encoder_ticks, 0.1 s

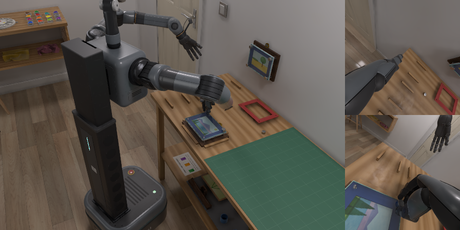R joints 31 104 -70 116 -43 25 104, 412 -281 857, 0 0 -100, 53 85 0, 14, tips 16 30 123, 25 63 125, 6 58 125, -14 42 56. L joints 83 55 -82 82 -72 46 -84, 627 -20 1028, -9 -86 -50, -65 -33 68, 27, tips 58 -103 74, 33 -140 101, 6 -153 101, -22 -144 97. Torso joints 644. Base. Camera -678 -1082 1867, 56 55 -61, 70 -71 0
2402,3226,1251,3371,1558,2331,3233,14,16,30,123,25,63,125,6,58,125,-14,42,56,2994,2676,1112,2984,1227,2572,1092,27,58,-103,74,33,-140,101,6,-153,101,-22,-144,97,644,0,0,2048

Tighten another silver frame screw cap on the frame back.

2428,3155,1278,3275,1553,2545,3044,17,16,29,123,25,65,125,6,60,125,-13,42,56,2994,2676,1112,2983,1227,2572,1091,26,58,-103,74,34,-142,97,6,-152,102,-22,-144,97,645,0,0,2048
